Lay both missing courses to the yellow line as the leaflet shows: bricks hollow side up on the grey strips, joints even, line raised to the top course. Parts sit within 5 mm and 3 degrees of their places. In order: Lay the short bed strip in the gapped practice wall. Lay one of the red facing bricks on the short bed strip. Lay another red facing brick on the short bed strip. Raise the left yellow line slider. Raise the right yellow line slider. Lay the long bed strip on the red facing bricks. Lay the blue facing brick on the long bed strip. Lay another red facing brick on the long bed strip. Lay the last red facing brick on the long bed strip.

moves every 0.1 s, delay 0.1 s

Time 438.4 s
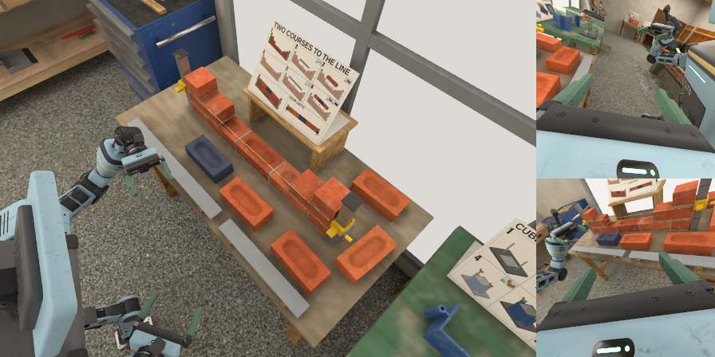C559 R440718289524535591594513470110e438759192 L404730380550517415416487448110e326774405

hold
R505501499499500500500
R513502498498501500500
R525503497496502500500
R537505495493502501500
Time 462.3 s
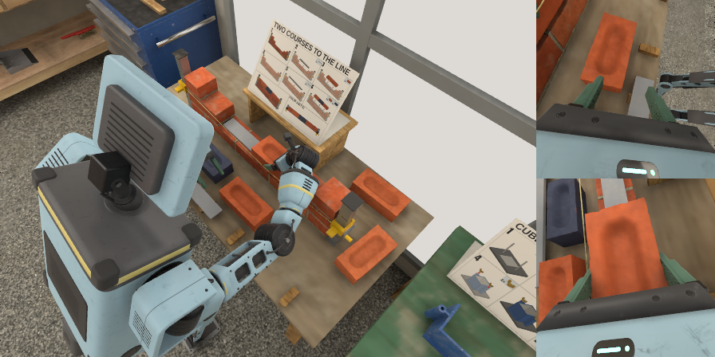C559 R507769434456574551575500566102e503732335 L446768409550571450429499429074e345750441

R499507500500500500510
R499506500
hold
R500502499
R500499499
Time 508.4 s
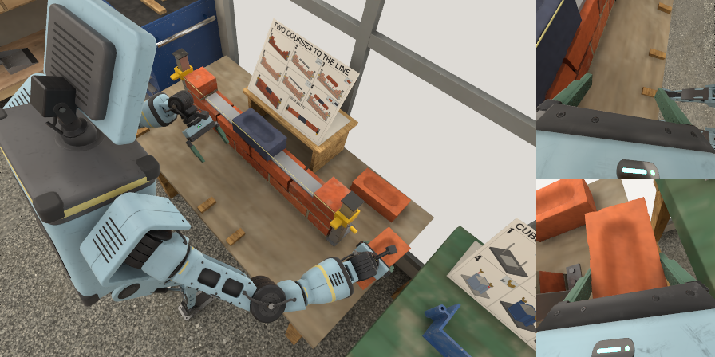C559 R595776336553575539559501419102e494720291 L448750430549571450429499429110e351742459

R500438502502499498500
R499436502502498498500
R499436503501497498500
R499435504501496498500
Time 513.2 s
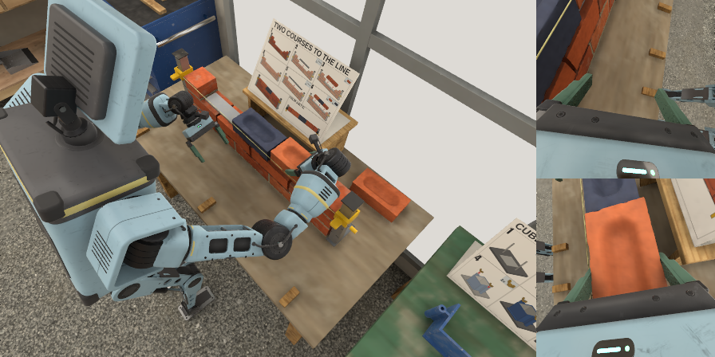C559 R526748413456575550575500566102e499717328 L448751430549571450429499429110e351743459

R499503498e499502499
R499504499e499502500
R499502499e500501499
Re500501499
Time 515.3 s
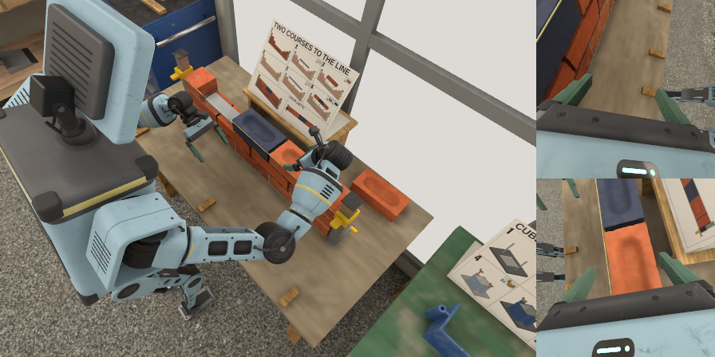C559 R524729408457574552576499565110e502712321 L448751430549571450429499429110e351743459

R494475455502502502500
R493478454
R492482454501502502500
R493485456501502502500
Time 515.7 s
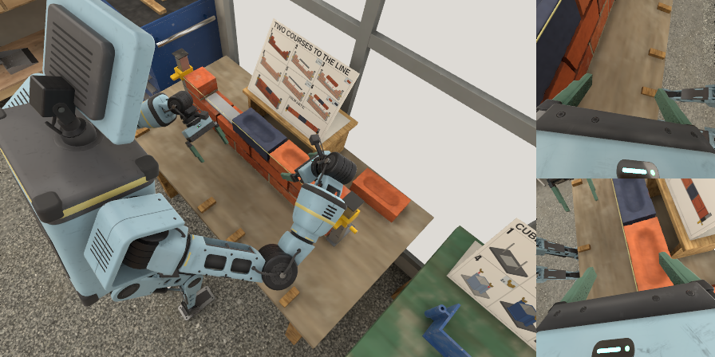C559 R521719389457573554578499563110e502712302 L448751430549571450429499429110e351743459

R495489464501502501500
R497492476501501501500
R499496488
R500499496501500501500
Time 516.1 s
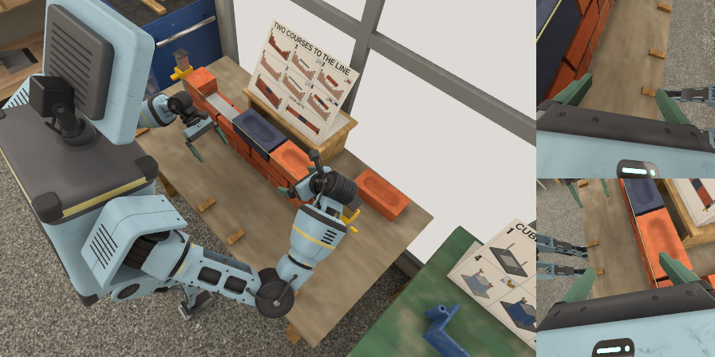C559 R519715377458571556580499560110e500710291 L448751430549571450429499429110e351743459

hold
hold
hold
B500498502
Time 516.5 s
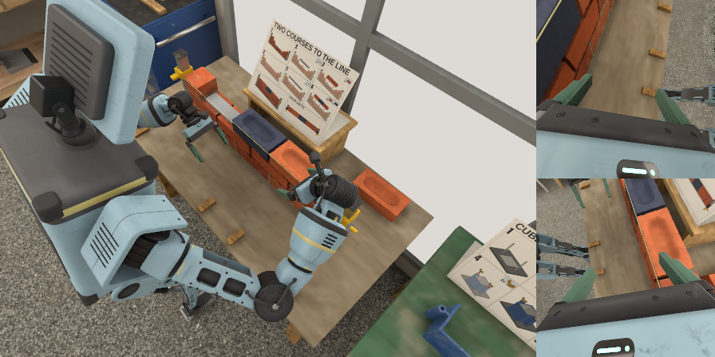C559 R519714375458571557580499560110e499710290 L448751430549571450429499429110e351743459

B500494506
B501490510
B501486515
B501483519
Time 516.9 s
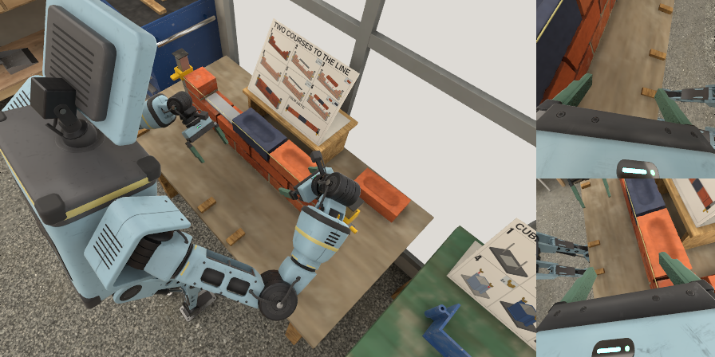C559 R521714377456571556578500562110e504710291 L448751429551571451431499427110e351743455

B501479522
B502476525
B502473529
B503470533
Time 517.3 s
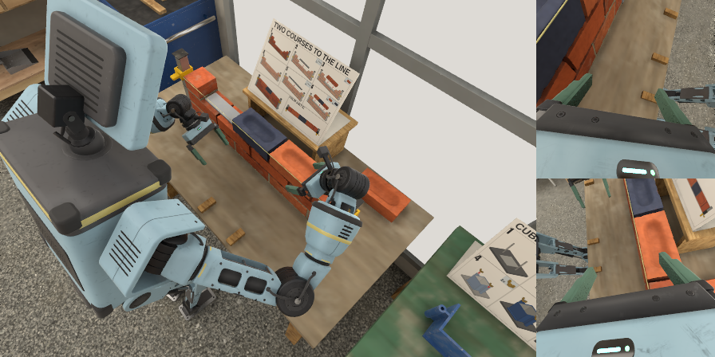C559 R525714380453571553574500567110e512710293 L449751427554571454436499423110e351743449

B503468535
B503466537
R500500500 B503464539
B503463540
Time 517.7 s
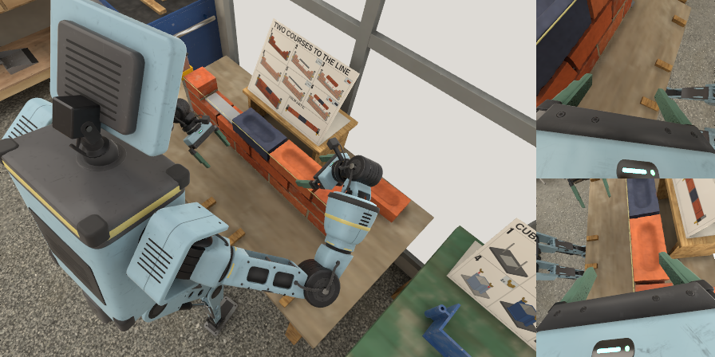C559 R533714387447571546565500576110e532710299 L452751425559571461446499416110e351743432

B503462541
B504461542
B504461542
B503461541
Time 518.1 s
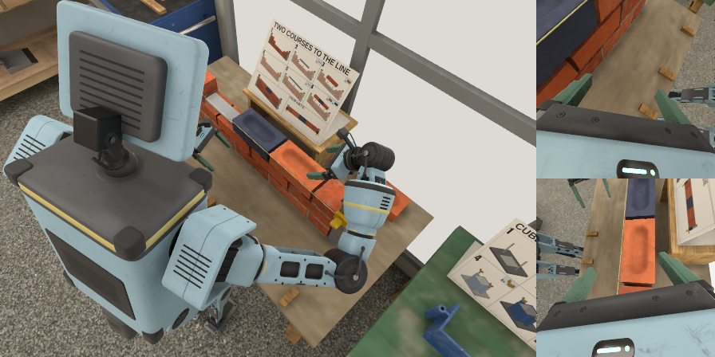C559 R540714393442571540557500582110e546710305 L455751422563571468455499411110e353743421

B503462540
B503464539
L500500500 B503466538
B503467535
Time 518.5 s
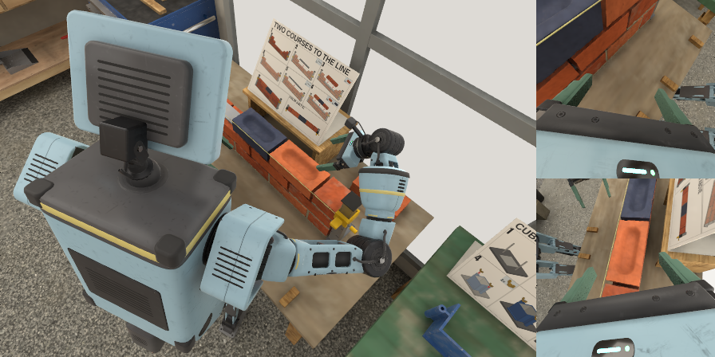C559 R546714401437571533546500589110e563710315 L458751420566571476466499406110e358743406

B503469533
B502472530
B502475527
B502478524
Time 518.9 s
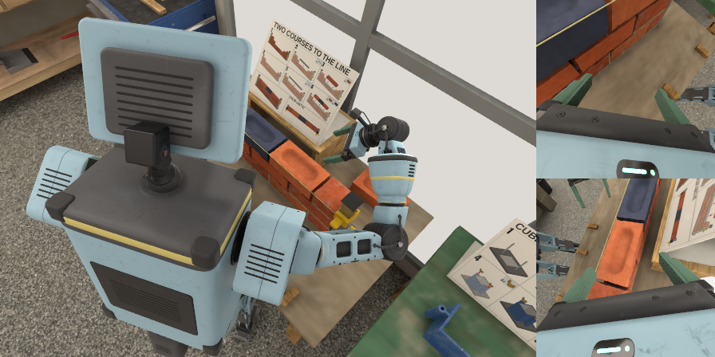C559 R551715409434570527538500593110e576710324 L461751419568571482475499403110e363743395

B501482520
B501486516
B501489511
B500493507
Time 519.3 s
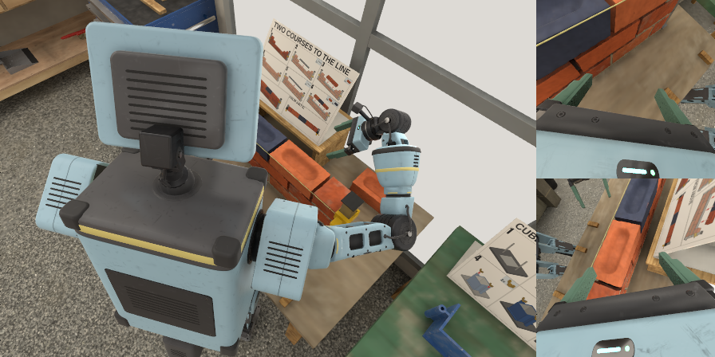C559 R553714413433571523532500595110e584710332 L463751418569571486481499402110e367743387

hold
hold
hold
hold
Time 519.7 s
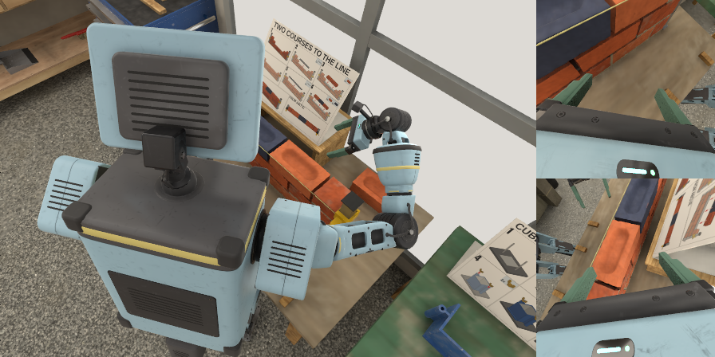C559 R553714413433571523532500595110e585710332 L463751418569571487482499402110e367743387

hold
R507506499500501500500
R514513497499503499500
R524523495499506498500
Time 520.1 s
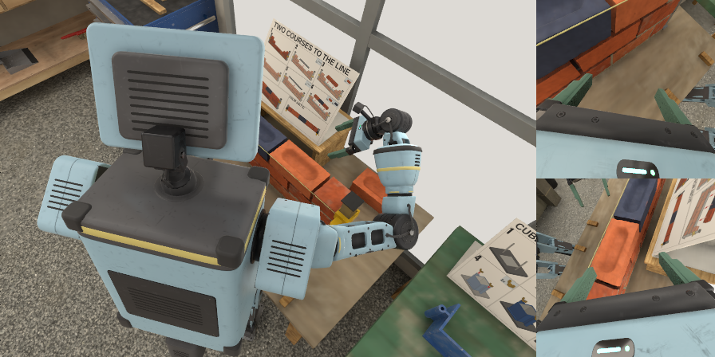C559 R555717413434571524533500594110e585711330 L463751418569571487482499402110e367743387

R532531494498508497500
R537534494498508497500
R538535494498508497500
R538536493498509496500
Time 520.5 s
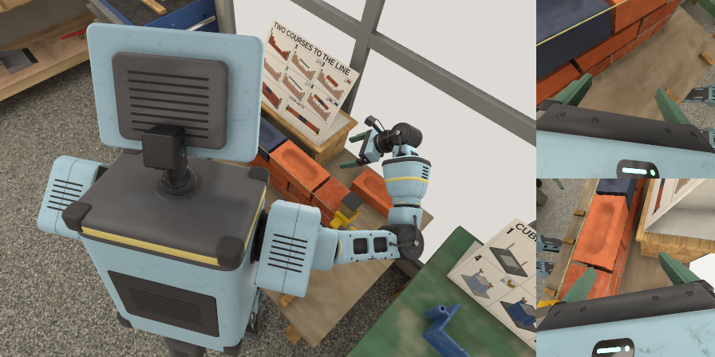C559 R570731410439574529544501590110e587711322 L463751418569571487482499402110e367743387

R538536493498509496500
R538536493498509497500
R538536493498509497500
R538536493498509496500
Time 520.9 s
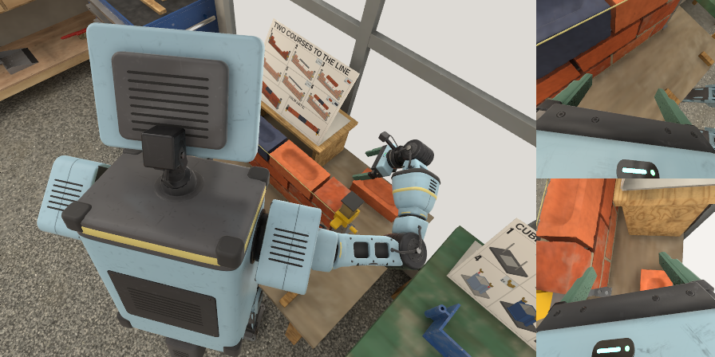C559 R584745407446577534554501584110e587711318 L463751418569571487482499402110e367743387

R538536493498509496500
R537536493498508497500
R538536493498508497500
R537534494498509496500
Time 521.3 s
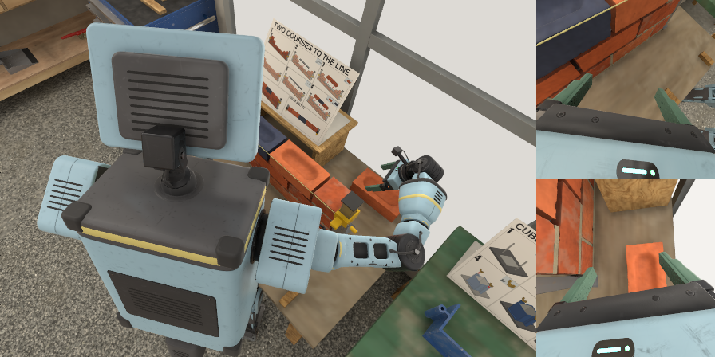C559 R601760404454580537564501577110e586713317 L463751418569571487482499402110e367743387

R535533494498508496500
R527526495499506497500
R518518497499505498500
R510508498
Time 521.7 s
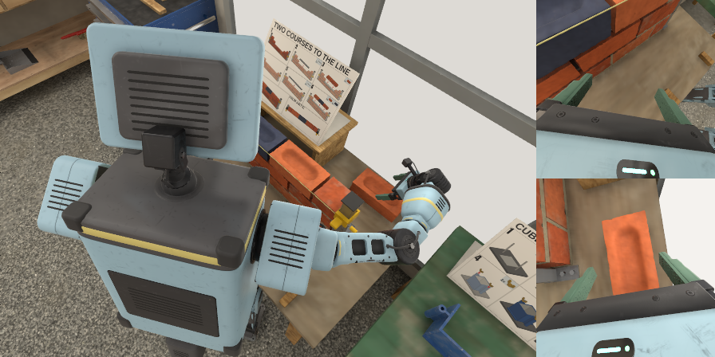C559 R614773401461583540572500569110e585715322 L463751418569571487482499402110e367743387

hold
R500500500
hold
R499501501
R497506504
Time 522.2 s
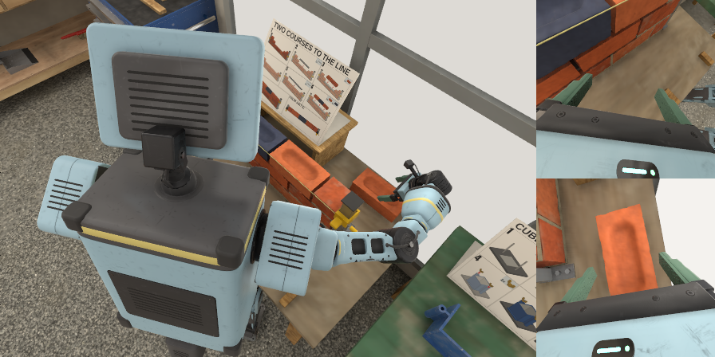C559 R615774401462583540573500568110e584715323 L463751418569571487482499402110e367743387

R494512507
R492520509
R492524509
R493525508
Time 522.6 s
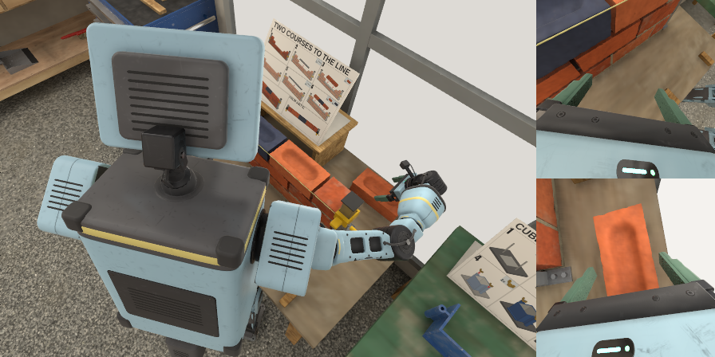C559 R613780404462583540573500568110e582718327 L463751418569571487482499402110e367743387

R495522505
R497519504
R497517502
R499510502
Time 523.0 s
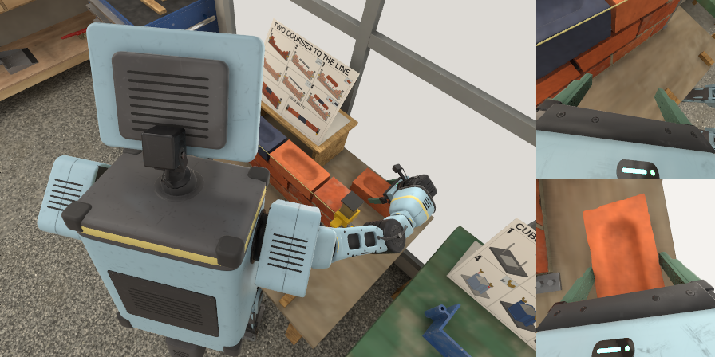C559 R611789406462583540573500568110e579720332 L463751418569571487482499402110e367743387

hold
hold
R500500500500500500479
hold
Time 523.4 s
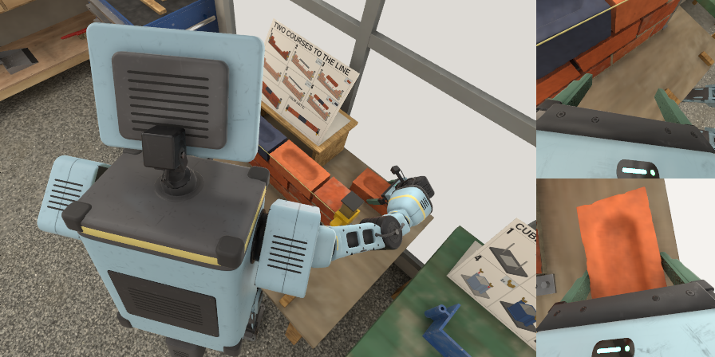C559 R611791407462583540573500568110e578721334 L463751418569571487482499402110e367743387

hold
R500499500
hold
hold
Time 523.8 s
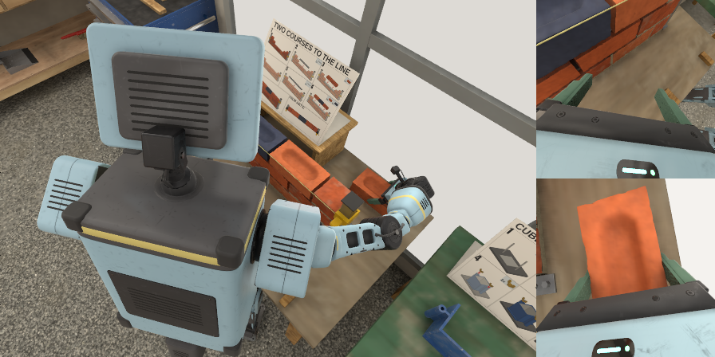C559 R610791406462583540573500568102e578721334 L463751418569571487482499402110e367743387

hold
hold
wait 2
R500498500
hold
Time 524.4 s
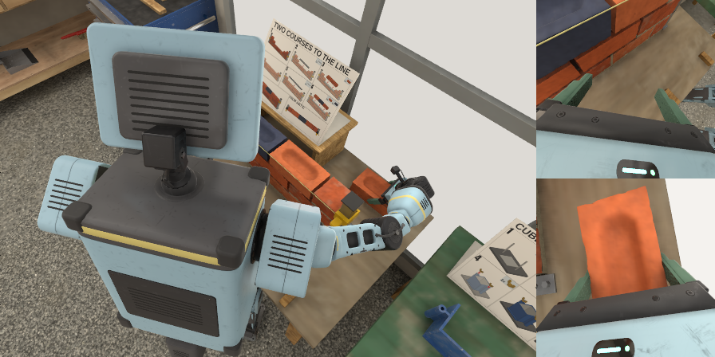C559 R610791406462583540573500568102e578721334 L463751418569571487482499402110e367743387

hold
R500488500
R500476500
R500455501e511491479
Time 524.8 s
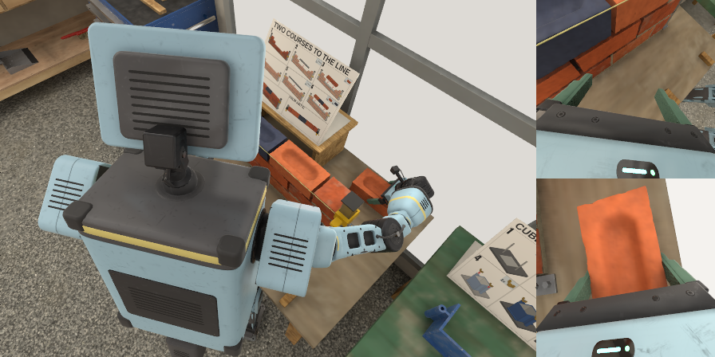C559 R610791406462584539573501568102e579721332 L463751418569571486482499402110e367743387

R500438502e514486477
R500427500
R498429500
R497432501
